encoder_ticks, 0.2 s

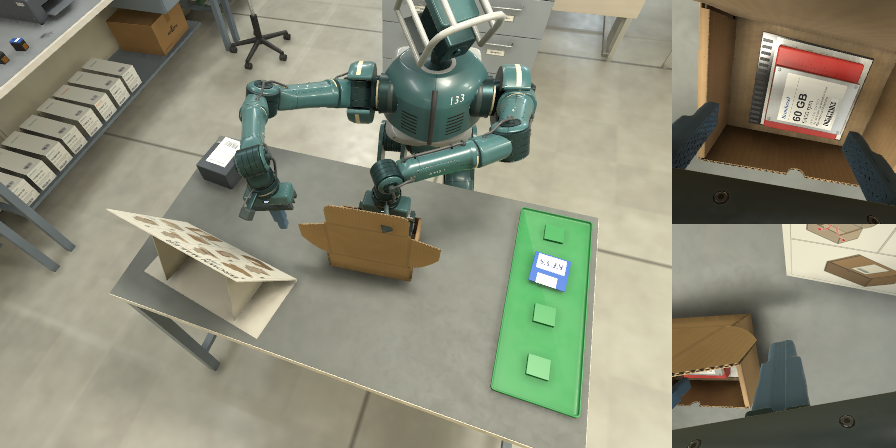R joints 125 49 -111 69 -65 96 -162, 532 -347 199, 8 15 -99, 3 -99 -15, 0. L joints 112 -7 -100 61 115 -90 59, 470 -96 122, 0 1 -100, -12 -99 -1, 110. Torso joints 255. Base. Camera 1079 -39 1059, -54 -17 -83, -16 98 -9
3466,2603,786,2833,1312,3144,207,0,3326,1967,907,2746,3361,1024,2725,110,255,0,0,2048

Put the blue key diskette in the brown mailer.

3466,2603,786,2833,1312,3144,207,0,3342,2094,904,2885,3355,1034,2714,110,255,0,0,2048
